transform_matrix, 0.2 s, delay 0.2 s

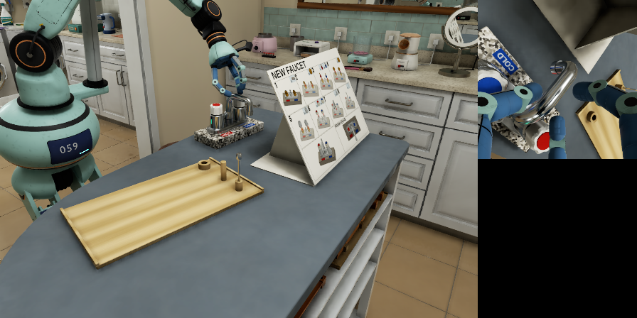R 477 337 998, 59 -14 -80, 25 -90 34, 36, tips 0 -26 146, 23 13 146, -23 13 147. Camera 1140 -494 1292, -55 70 -45, 79 62 0
matrix: 0.768 0.252 0.589 0.477 0.403 -0.905 -0.138 0.337 0.498 0.343 -0.796 0.998; gripper: 0.036; thumb: 0.000 -0.026 0.146; index: 0.023 0.013 0.146; middle: -0.023 0.013 0.147

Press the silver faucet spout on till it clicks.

matrix: 0.769 0.251 0.589 0.477 0.402 -0.905 -0.139 0.337 0.498 0.344 -0.796 1.004; thumb: 0.000 -0.027 0.146; middle: -0.023 0.013 0.146
